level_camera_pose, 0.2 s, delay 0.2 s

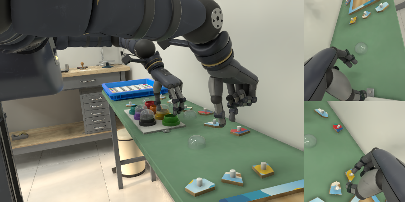R 148 164 505, 0 100 0, 74 0 67, 12, tips 15 28 124, 15 66 125, 7 44 74, -10 41 66, -21 39 60. L 35 211 791, -1 100 0, -70 -1 71, 64, tips 15 -8 125, 24 -86 125, 6 -86 125, -10 -40 66, -21 -39 59. Base. Camera 301, -2 22 97, 100 8 0
R537541376500600500574500567012t500500500i500500500m500500500r500500500l500500500 L509553448499600500430499571064t500500500i500500500m500500500r500500500l500500500 B500500500

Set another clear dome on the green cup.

R537541376500600500574500567013 L522553429500600500425500566063
